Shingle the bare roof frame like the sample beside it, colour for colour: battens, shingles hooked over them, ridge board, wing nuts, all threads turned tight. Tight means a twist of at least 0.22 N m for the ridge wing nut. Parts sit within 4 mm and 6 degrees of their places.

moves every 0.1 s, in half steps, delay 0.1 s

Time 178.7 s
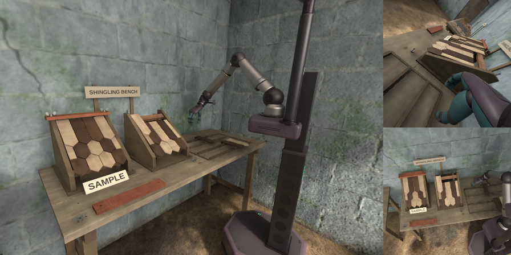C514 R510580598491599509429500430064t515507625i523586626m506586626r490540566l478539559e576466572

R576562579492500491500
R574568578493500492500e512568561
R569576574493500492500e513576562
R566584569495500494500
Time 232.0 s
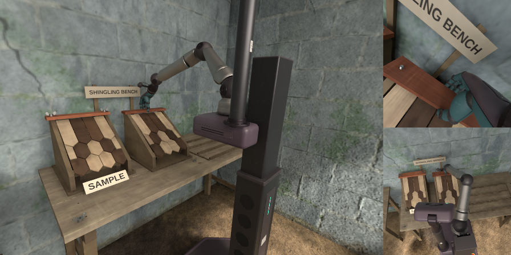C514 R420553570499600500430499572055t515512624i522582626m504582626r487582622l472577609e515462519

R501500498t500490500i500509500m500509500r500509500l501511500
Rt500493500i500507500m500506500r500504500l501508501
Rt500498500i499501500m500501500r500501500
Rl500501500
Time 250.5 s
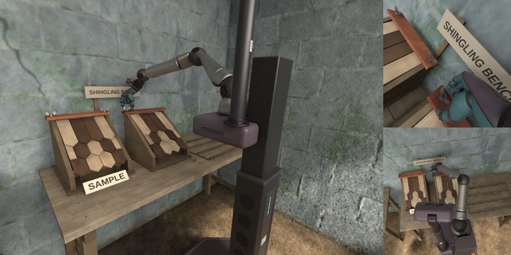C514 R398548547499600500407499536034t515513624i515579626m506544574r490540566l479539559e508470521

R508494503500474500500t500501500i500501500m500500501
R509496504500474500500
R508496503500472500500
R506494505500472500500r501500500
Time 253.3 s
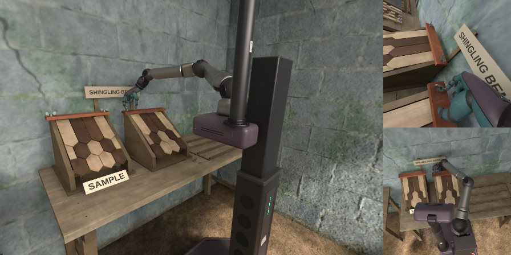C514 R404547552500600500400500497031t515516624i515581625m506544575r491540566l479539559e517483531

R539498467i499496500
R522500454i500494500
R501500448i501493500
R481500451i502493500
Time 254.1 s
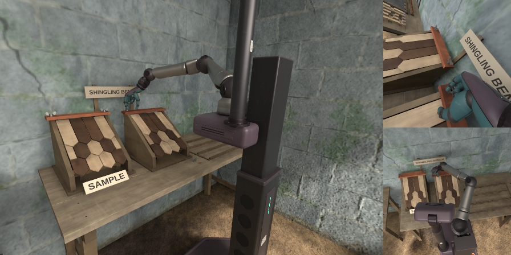C514 R403547542500600500400500497026t515516624i515572625m506544575r491540566l479539559e516480529

R476500539i500505501
R495500546i499506500
R520498547i499506500
R536498539i499505500
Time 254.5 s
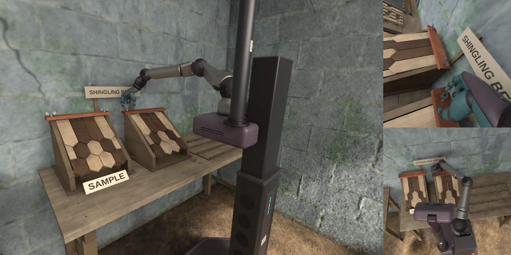C514 R399547547500600500400500496028t515517624i516575626m506544575r491540566l479539559e512484529

R550498520i499502500e542500517
R552498497i499499500
R547498477i499497500
R533498462i499495499
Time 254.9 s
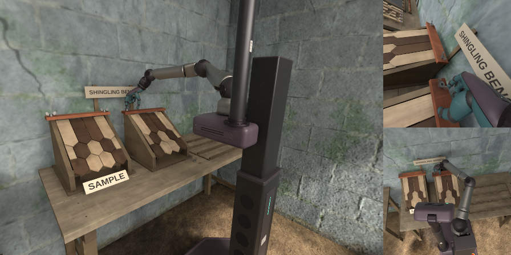C514 R406547551500600500400500497032t515517624i515583626m506544575r491540566l479539559e518484531

R511500451i500493499
R491500448i501493499
R471500456i502494500
R459500472
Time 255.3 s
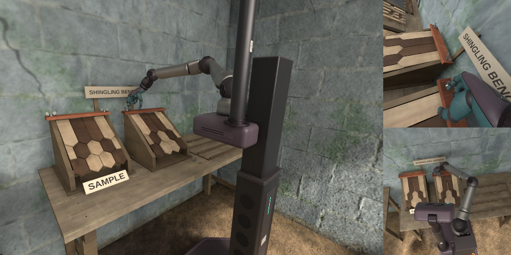C514 R408547544499600500400499497029t515516624i514576625m506544575r491540566l479539559e521478530

R452500494
R455500514i501502501
R466500532i501504501
R483500542i500506501
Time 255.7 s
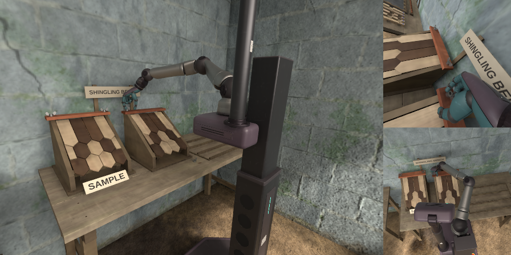C514 R400547543500600500400500497026t515516624i516572625m506544575r491540566l479539559e513482529

R507498548i499506500
R528498543i499506500
R545498531i498504500e535506516
R553500509
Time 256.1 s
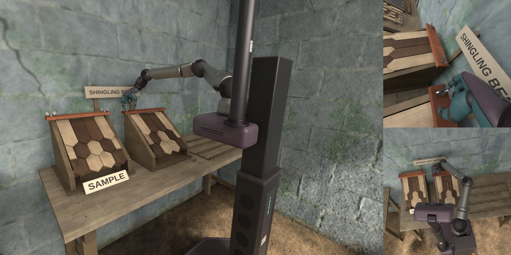C514 R400547550500600500400500496030t515517624i516579626m506544575r491540566l479539559e513484529

R551500488i499498500
R541498468i500495500
R523498455i500493499
R501498448i501492499
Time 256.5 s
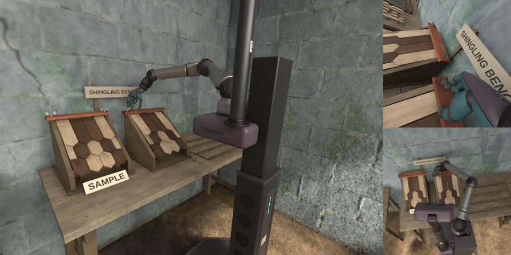C514 R409548549499600500400499497032t515516624i514583626m506544575r491540566l479539559e522480531

R480498453
R463500463i501496500
R453500483
R450500503i501501501
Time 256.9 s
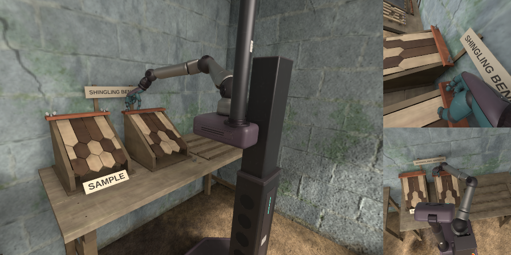C514 R407547543500600500400500497028t515516624i514574624m506544575r491540566l479539559e520478530

R459500525i501503501
R474502538i500505501
R498500546i500506501
R518498543i499506500
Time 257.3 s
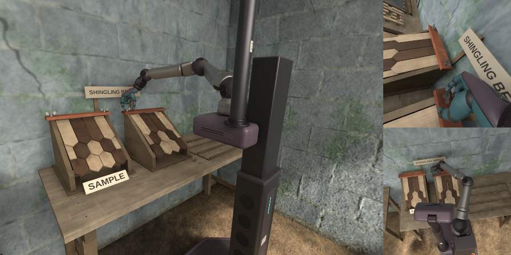C514 R399548546500600500400500497027t515517624i516574625m506544575r491540566l479539559e512484529

R529496531i499504500e518512513
R527498518i499502500
R518500506i499499500
hold
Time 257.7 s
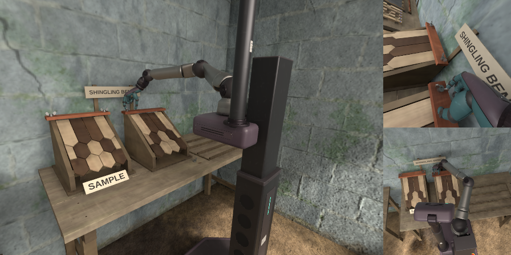C514 R402548551500600500400500497031t515517624i515582626m506544575r491540566l479539559e515485530

Ri499496500
Ri499495499
Ri500494499
hold
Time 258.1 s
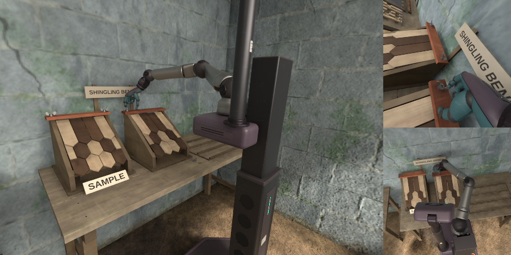C514 R403548551500600500400500497031t515516624i514581626m506544575r491540566l479539559e515485531

R506498499i500495500
R508498499
R514498498i500495500
R519498494
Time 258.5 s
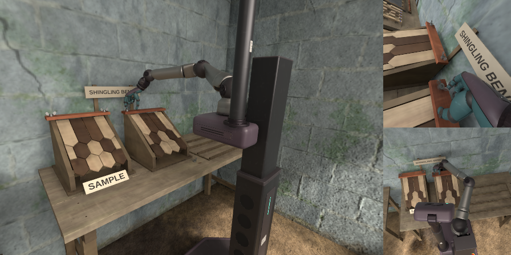C514 R403548551500600500400500497030t515516624i514579625m506544575r491540566l479539559e516485531

R523500492
R523500490i501493500
R521500486i502491500
R519498482
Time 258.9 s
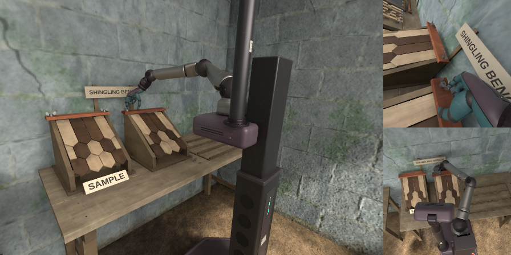C514 R406548550499600500400499497031t515516624i513582626m506544575r491540566l479539559e519483531

R516500479i503489499
R511500478i503488499
Ri503487499
R505498484i504486499
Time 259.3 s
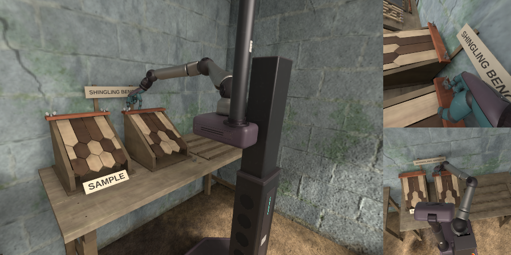C514 R408548549499600501400499498032t515516624i513582625m506544575r491540566l479539559e521481531

Ri505485498
Ri505484498
Ri505483498
Ri505483498
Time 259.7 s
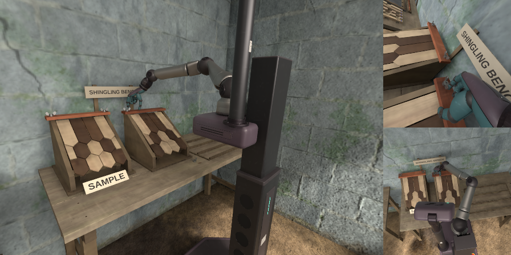C514 R408548549499600501400499499031t515516624i513581625m506544575r491540566l479539559e521480531

Ri505483498
Ri505482498
Ri505481498
hold
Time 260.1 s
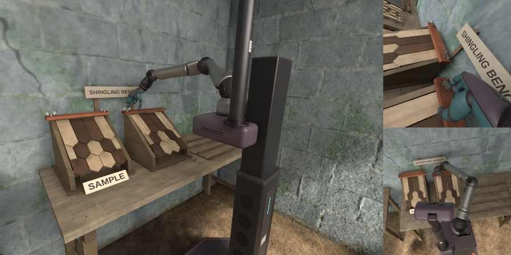C514 R408548549499600501400499499031t515516624i514581625m506544575r491540566l479539559e521480531

R506498482498498499500i505480498
R506498479498502499500
R506500475498512499500i505480497
R505500469497520500500i505479497
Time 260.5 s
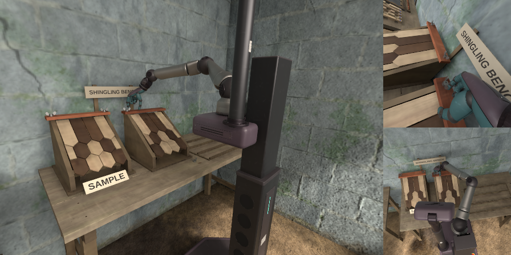C514 R408548548500600501400500501030t515516624i514580626m506544575r491540566l479539559e521478530

R505500464497526500500
R504500461498530499500i506478496
R504500461498526499500
R503500462498518499500i506477496
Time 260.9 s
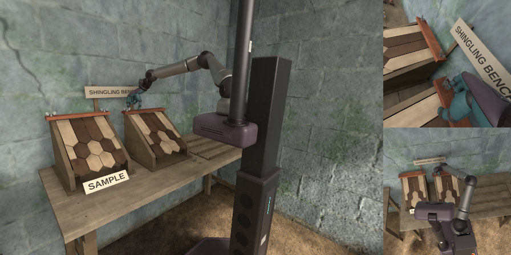C514 R408548547499600501402499518031t515516624i514580626m506544575r491540566l479539559e520471526

R502500467498508499500i505476496
R501500468i505475495
Ri506474495
R503500470i506473495
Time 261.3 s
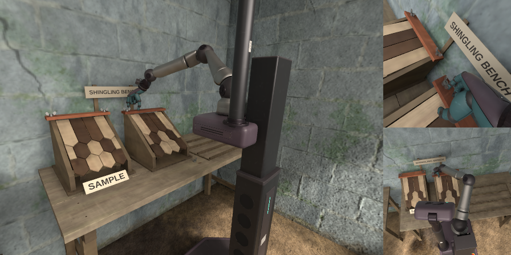C514 R408548545500600501404500529031t515516624i514581625m506544575r491540566l479539559e518465522

R503500470497494500500i506472495
Ri506472494
Ri506471494
Ri506470494
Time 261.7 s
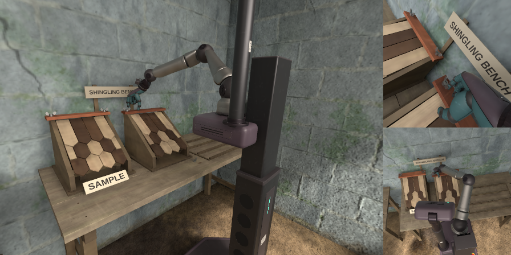C514 R408548545500600501405499530031t515516624i514581625m506544575r491540566l479539559e518464522

hold
Ri506469493
Ri506468493
Ri505468492
R501500471i505467492
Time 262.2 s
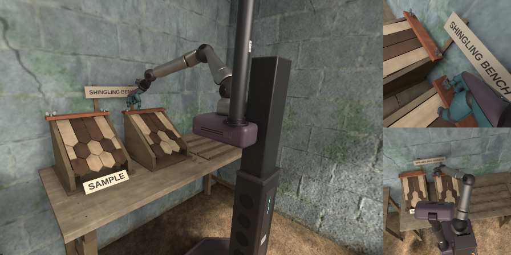C514 R408548545500600501405499530031t515516624i515581625m506544575r491540566l479539559e518464522

R501500476i505467492
R501500486i506467492e500526517
R501500496
R500496503
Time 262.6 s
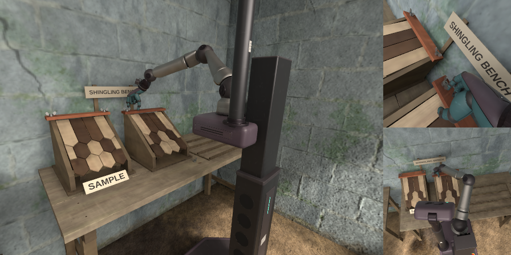C514 R408548546500600501404499530030t515516624i516578626m506544575r491540566l479539559e518465522

R501492508
R501476506
R500454503i501487495
R500444507i497519506
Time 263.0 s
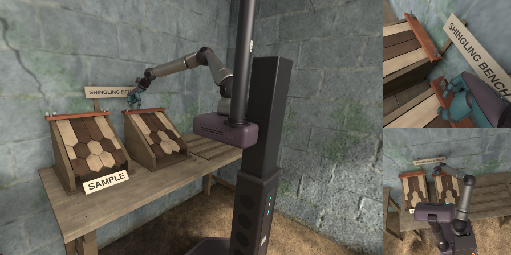C514 R408545547500600500404500527015t515516624i520549618m506544575r491540566l479539559e518468524

R498448506i496526507
R502464501i495524506
R503480500
hold
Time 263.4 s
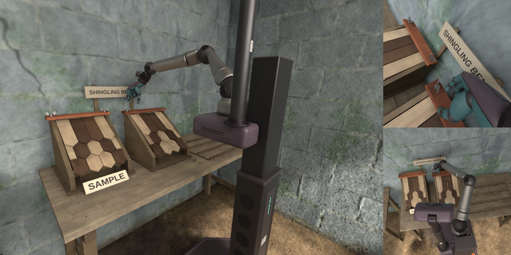C514 R408537548500600500404500527028t515517624i515576626m506544575r491540566l479539559e519466523

Ri500502500
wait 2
Rt500499500i500502500m500500501
Rt500492501i501509501m499501513
Rt500482501i505520501m499516536
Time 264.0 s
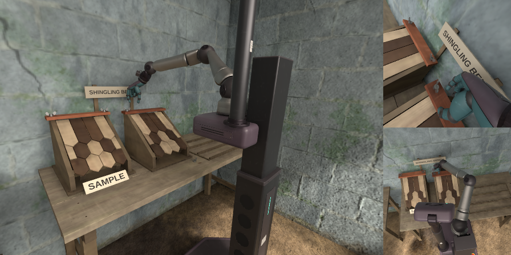C514 R408537549500600500404500527030t515516624i515578626m506544575r491540566l479539559e519466523

Rt500476499i506521500m499546547
Rt500479498i507518498m500559536
Ri504510498m501543515
Rm501524501
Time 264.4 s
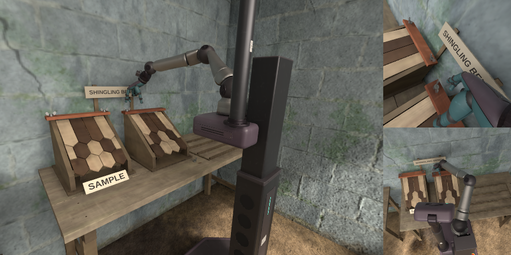C514 R408537549500600500404500527091t515491624i522602625m505592626r491540566l479539559e519466523

hold
hold
hold
R510488497t500515501i500485501m500488500
R522476494t500516501i500484501m500487500
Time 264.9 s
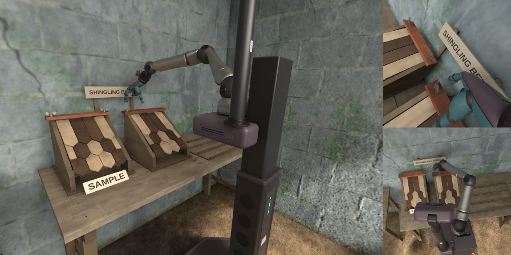C514 R408537549500600500404500527096t515488623i523605624m506606625r491540566l479539559e520466523

R552466487t500514500i500486500m500487500e549468494
R583466479500502500500t500511500i500488500m500488500e576454489
R611472475500504500500t500514500i500487500m500488500e596442479
R623482469500506500500t500514500i500487500m500488500e604438468
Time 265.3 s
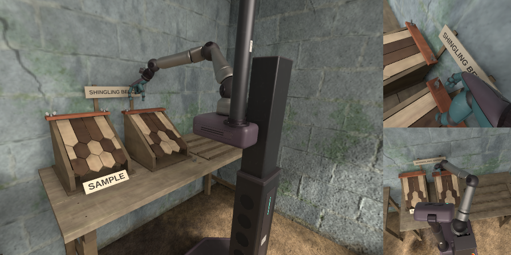C514 R418532546500600500404499528065t515507624i523585625m506588625r491540566l479539559e532457521

R629494467500508500500t500511500i500489500m500488500e603440459
R629504467498510499500t500508500i500495500m500489500e599446451
R628514468498512499500t500502500i500496500m500495500e591450445
R627524467498512499500t500502500m500496500e583456442
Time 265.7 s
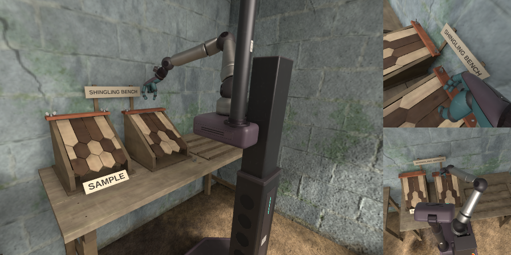C514 R438530541499600501405499532039t515520624i523573625m506575625r491540566l479539559e546449514

R624532468498510499500t500502500
R624540468498510499500t501512498i500494499m500494499r500500498l500500499
R620548470500512500500t500504500i500498500m500498500r499500500l501500500
R614556470500512500500t500498500i500501500m501501500l500500501
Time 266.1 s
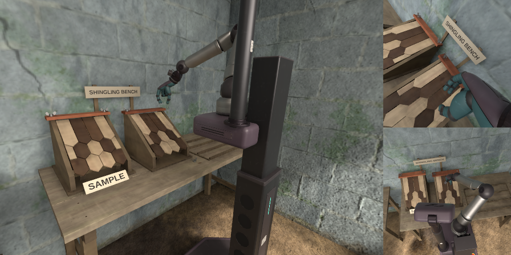C514 R463537535499600500408499539027t516527624i523569625m506569625r491540565l478539559e563440500

R609566471498512499500r500500501
R605576473498512499500
R599586474498512499500
R591592475500510500500
